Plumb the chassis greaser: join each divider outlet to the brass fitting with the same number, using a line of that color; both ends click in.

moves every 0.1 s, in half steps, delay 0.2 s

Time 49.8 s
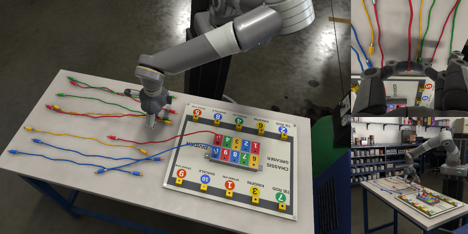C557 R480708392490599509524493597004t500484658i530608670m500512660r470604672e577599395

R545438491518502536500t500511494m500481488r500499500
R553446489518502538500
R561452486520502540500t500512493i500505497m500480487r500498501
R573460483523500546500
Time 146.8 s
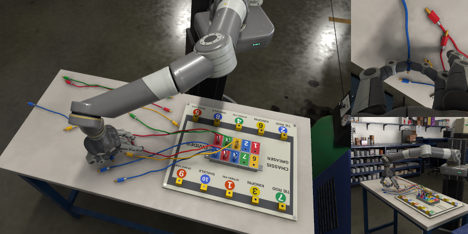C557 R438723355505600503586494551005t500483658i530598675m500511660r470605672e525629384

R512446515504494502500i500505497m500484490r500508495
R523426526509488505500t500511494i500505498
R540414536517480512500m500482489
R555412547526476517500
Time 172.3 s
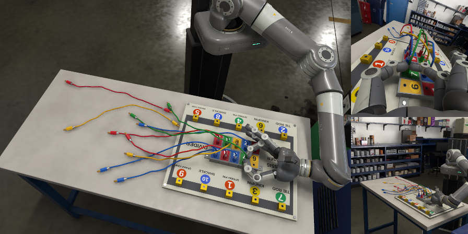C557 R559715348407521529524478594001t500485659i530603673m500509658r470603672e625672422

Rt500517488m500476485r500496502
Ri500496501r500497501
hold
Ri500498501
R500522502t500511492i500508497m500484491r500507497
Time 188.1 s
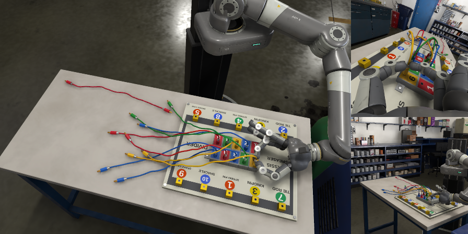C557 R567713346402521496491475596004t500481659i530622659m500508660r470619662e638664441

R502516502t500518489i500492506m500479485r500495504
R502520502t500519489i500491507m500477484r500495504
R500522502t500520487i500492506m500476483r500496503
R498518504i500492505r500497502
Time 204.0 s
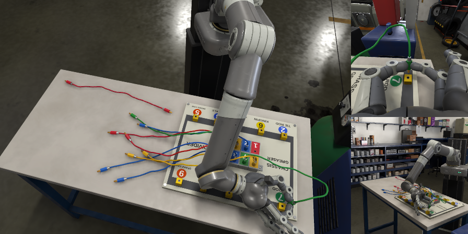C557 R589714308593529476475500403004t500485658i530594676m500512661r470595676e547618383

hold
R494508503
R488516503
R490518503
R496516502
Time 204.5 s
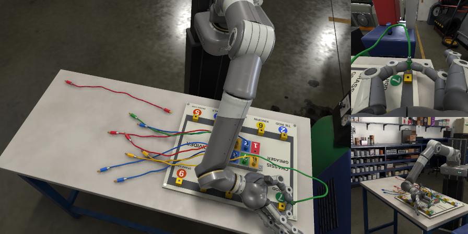C557 R588715308593529476475500403004t500485658i530594676m500512661r470595676e546619383

R500512500t500515491m500474481
R498510500
R496506502
R494506503
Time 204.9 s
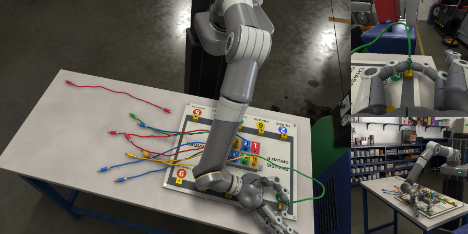C557 R587718308593529476475500403004t500485658i530594676m500512660r470595676e545621383

R490506503
R488508503
R488512503
R486514505
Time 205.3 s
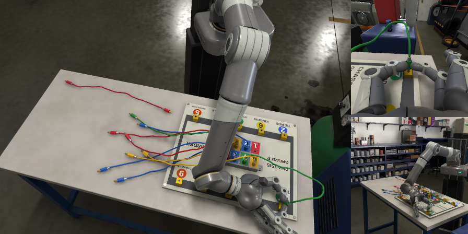C557 R586719309593528476475500403004t500484658i530594676m500512661r470595676e544622382

hold
R490514503
R490510503
R496504502
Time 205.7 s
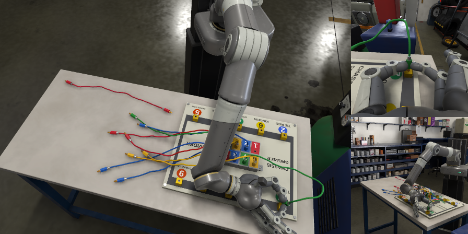C557 R585720309593528476475500403004t500485658i530594676m500512661r470595676e544623382

hold
hold
hold
hold
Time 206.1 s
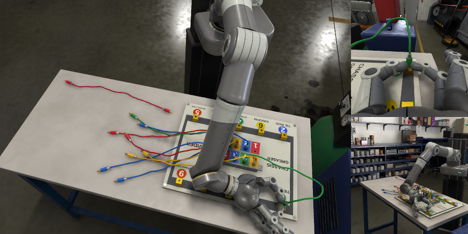C557 R585720309593529476474500403004t500485658i530594676m500512661r470595676e543623382

hold
R500492500
R502480500
R514476497
R523482494
R519490494
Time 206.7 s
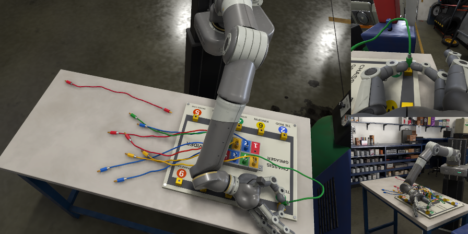C557 R586717309593529476474500403004t500485658i530594676m500512661r470595676e544620383

R510496497
hold
hold
hold
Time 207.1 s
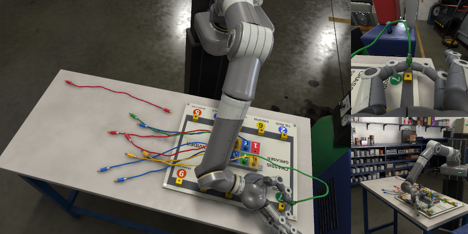C557 R588716308593529476475500403004t500485658i530594676m500512661r470595676e546619383

R500496500
R500494500
R498490502
R492486503
R475480509
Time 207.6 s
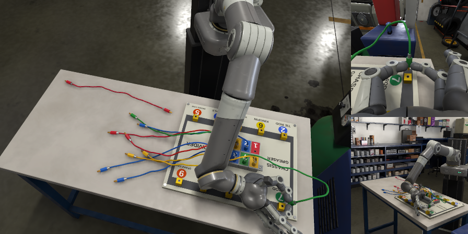C557 R588715308593529476475500403004t500485658i530594676m500512661r470595676e546618383

R459476514
R444474522
R430472527e469474511
R421464530
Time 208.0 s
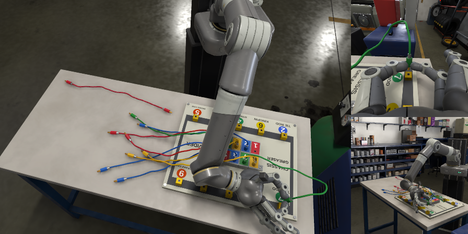C557 R582710310592529475474500403004t500485658i530594676m500512661r470595676e541613385

R413460531
R405452532
R399446532
R394444529500498500500
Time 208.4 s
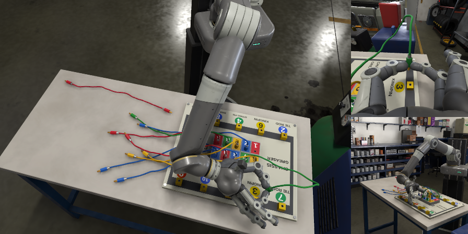C557 R561700318592529475474500403004t500485658i530594676m500512661r470595676e532605390

R394444527e446480528
R397448537e449480529
R405456552e447476533
R415466571501502506500e460458540
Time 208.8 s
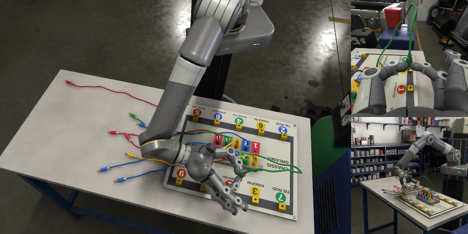C557 R540690324592529475474500403004t500485658i530594676m500512661r470595676e520599396

R422476588501504514500e479442548
R428478600505508530500e510420555
R430478604508512543500e542402562
R434480603511514553500
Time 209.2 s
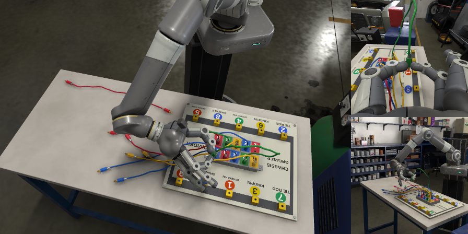C557 R519683344587541471470498405004t500485658i530594676m500512661r470595676e516586407

R436488603514514559500
R438498605518516558500
R442510606520518558500
R445518608520520560500
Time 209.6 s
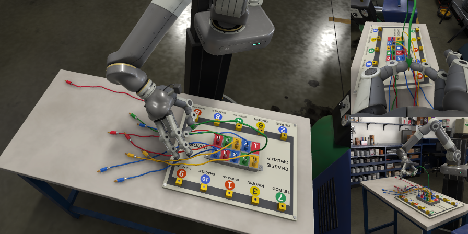C557 R506681364563570467461493408004t500485658i530594676m500512661r470595676e530565423

R446522606522520560500
R446530600524522558500e561464570
R445542590524522554500e551480543
R447562576521520544500e531502493
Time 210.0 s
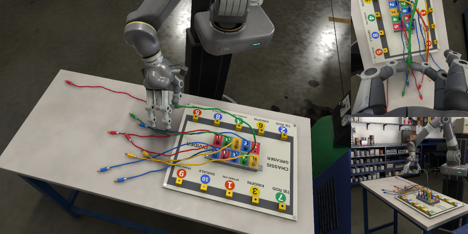C557 R493685388522594473451487414004t500485658i530594676m500512661r470595676e544554441

R450578559515516533500e509522445
R458586540510510519500e484534425
R471586527505506510500e457538430
R483584516e444538443
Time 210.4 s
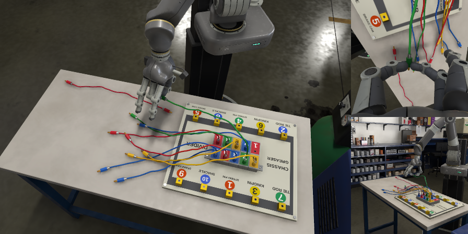C557 R481700403493598484443483419004t500485658i530594676m500512661r470595676e545557433

R493582507e439538454
R498572502e444536463
R500558500
R502544500
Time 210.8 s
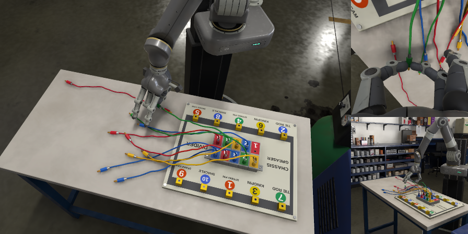C557 R478718406490599486442483420004t500485658i530594676m500512661r470595676e533565422

R500536500
R500528500
R500522500t500513492m500477483
R500512500t500505497m500489494
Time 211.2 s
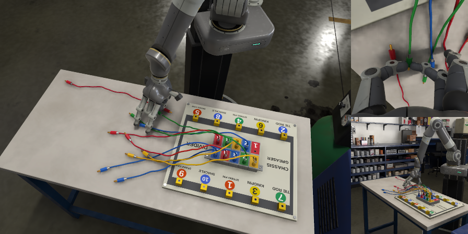C557 R478728406490598486442483420004t500485658i530594676m500512661r470595676e526570418

R502510498t500499500m500500501
Rt500498500m500502500
R501504494t500497500m500503500
R501498494500500500500t500495500m500504499
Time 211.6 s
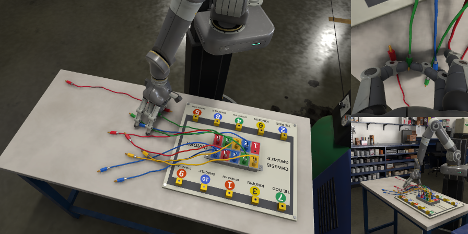C557 R478730407490599486443483420006t500484658i530594676m500513662r470595676e525572417

R501488494504500498500t500489501i500513494m500509499r500512493
R499474494508500495500t500489501i500519489m500508499r500518490
R500462498509500493500t500494501i500522486m500505500r500520488
R500466500509502493500t500499500i500517487r500518487
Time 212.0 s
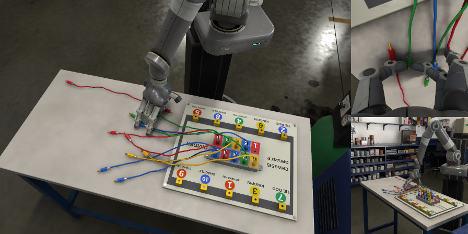C557 R478728406492599489443486419017t500478658i530601674m500519660r470600674e529571416

R498476500510502495500t500502500i500512491r500513490
R498486500506500497500i500507494
Ri500504497r500505496
R500498500i500502498
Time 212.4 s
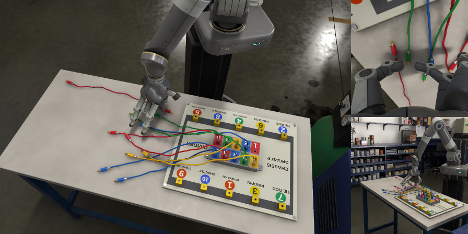C557 R478721406496600495442494419023t500475658i530623659m500522661r470622659e535570415

hold
hold
hold
R502506500502486498500
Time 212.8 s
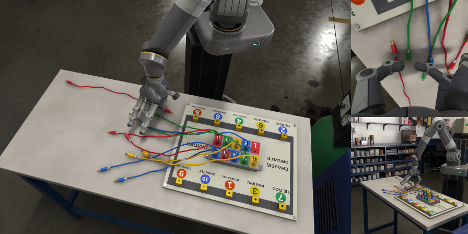C557 R478721406496600495442494419023t500476658i530624657m500522661r470624657e536570415

R506512497504472496500
R506520495506462495500
R507528493508456497500
R506532495506470497500
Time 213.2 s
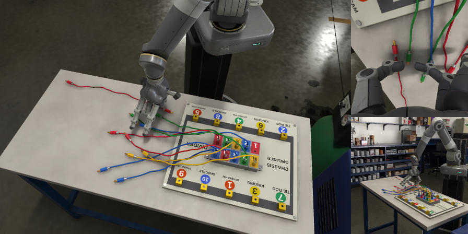C557 R479724406499600498458498409023t500476658i530624657m500522661r470624657e533572414

R504532498502486500500
R500524500
R500514502
hold
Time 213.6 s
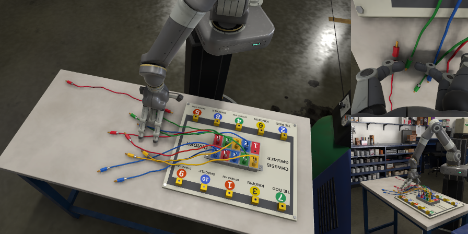C557 R480731405500600501472501404023t500476658i530624657m500522661r470624657e529576410

Rt500504500m500495500
Rt500505500
Rm500494500
Rt500504500m500494500
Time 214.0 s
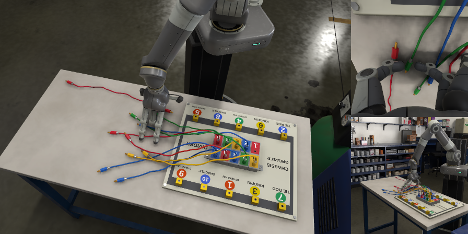C557 R480731405500600500472500404017t500478658i530624657m500519661r470624657e529576410

Rt500503500m500494500
Rt500503500m500494500
Rt500504499m500494499
R500502500t500502498i500499501m500496497r500499501
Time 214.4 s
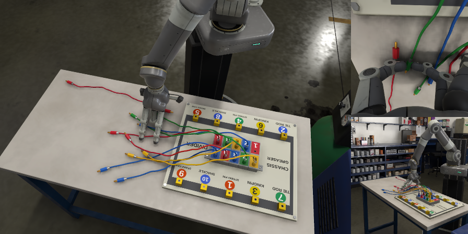C557 R480731405500600500472500404009t500481658i530624657m500513661r470624657e529576410

Rt500505497i500494505m500492495r500494505
Ri500493506m500492495r500493506
R500500500t500505497i500492506m500492496r500492506
R500494500i500492506m500491496r500492506e510500497
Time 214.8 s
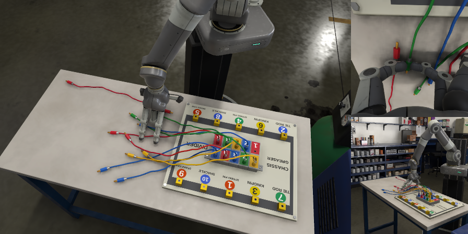C557 R480731405500600500472500404005t500482658i530620660m500511660r470620661e528576410

R500488500t500506497i500492506m500490495r500492506
R500478500i500492505r500492505
R500472500i500492505r500492505
R500474500i500492505r500492505
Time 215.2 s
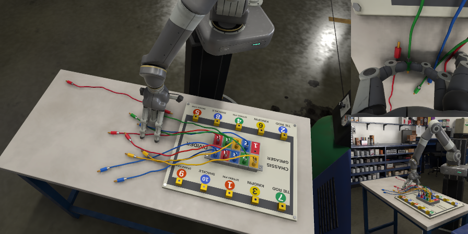C557 R480728405500600500472500404005t500483658i530611667m500511660r470611667e531575411

R500478500i500492505r500492505
R500486500i500492505r500492505
Ri500492504r500493504
hold
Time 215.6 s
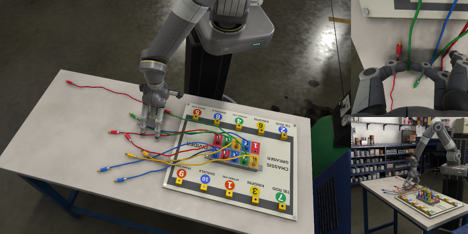C557 R480724405500600500472500404005t500483658i530602673m500511660r470602673e534572413

hold
R502490498t500510495i500501499m500484491r500500499
R504478496t500511494i500504498m500483490r500502498
R505460491500500498500i500505498m500482489r500504498
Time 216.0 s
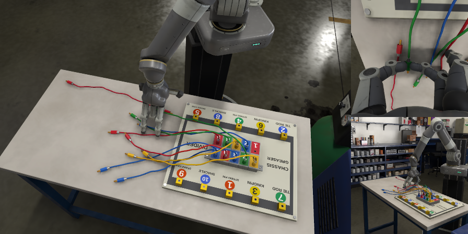C557 R480723405500600500472500404005t500483658i530596676m500511660r470598676e534572414

R509444485500500496500t500512493i500504498r500504498
R515434472497500490500m500481488
R524430459496500482500
R531432445493498473500t500513493m500480487
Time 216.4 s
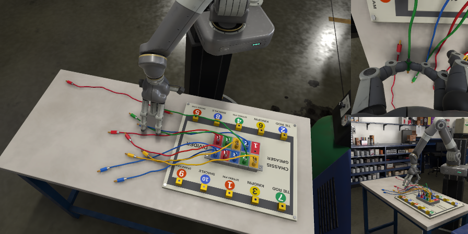C557 R482711401504600499472500404004t500483658i530601673m500511660r470601673e540566420

R537438432490498465500t500514492i500499500m500479486r500499500e483496512
R544442421490500459500e472508497
R549446413487500453500i500498501m500477485r500498501e461516488
R549446411487500451500e454522481
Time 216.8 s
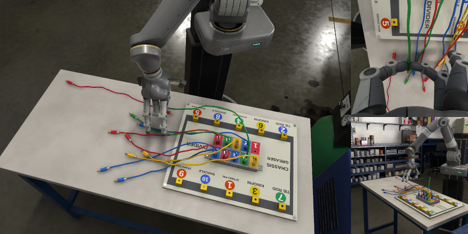C557 R491697387527596493473500404004t500483658i530600673m500511660r470600673e538564423

R549448411487500451500t500515491i500498501m500476484r500498501e453526477
R553454410485500451500e453532473
R557462410485500451500t500516490i500497502m500475482r500497502
R559476408485500451500
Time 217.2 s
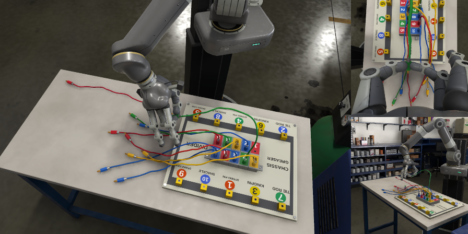C557 R501686369555582486473501404004t500483658i530599674m500511661r470599674e529569418

R561490407485500451500
R567506407487500453500i500498501m500474481r500498501
R569516405487502455500
R571520404488502459500
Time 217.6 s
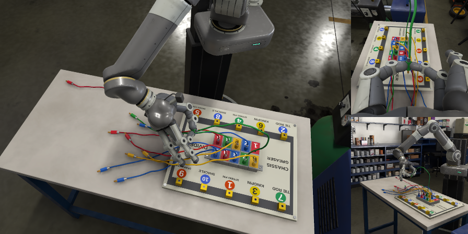C557 R515681349580557480475501403004t500483658i530597676m500511661r470597676e519581409

R573522408489502467500e493576448
R578526418492502479500
R585530427495502488500
R589536443
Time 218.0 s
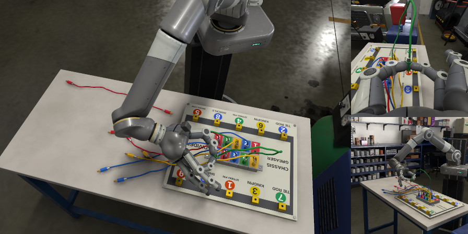C557 R531685329592533478476501403004t500483658i530596676m500511661r470596676e517597398

R592544457500504498500
R597548466
R600550474
R596548476e556524476
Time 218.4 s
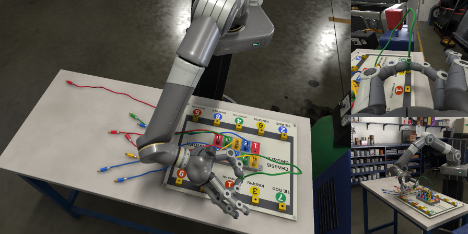C557 R551693317593529477476501403004t500483658i530596676m500511661r470596676e526604392

R590544477
R584538479
R578532480
R567530483
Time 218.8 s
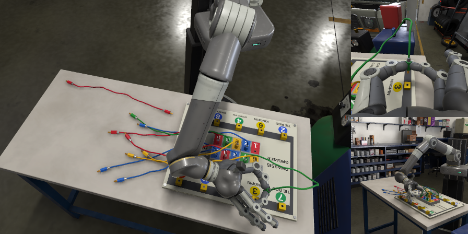C557 R574704311593529477475501403004t500483658i530596676m500511661r470596676e537610387

R555530486
R541528490
R525526493
R514518497
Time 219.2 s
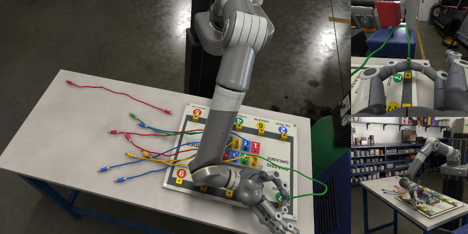C557 R587710308593529476475501403004t500483658i530596676m500511661r470596676e543615385

R504512500
R500508502
hold
hold
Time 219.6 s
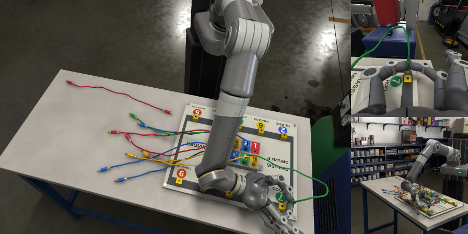C557 R589713308593529476475501403004t500483658i530596676m500511661r470596676e544617384

hold
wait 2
R496510498
R492518499
R494518501
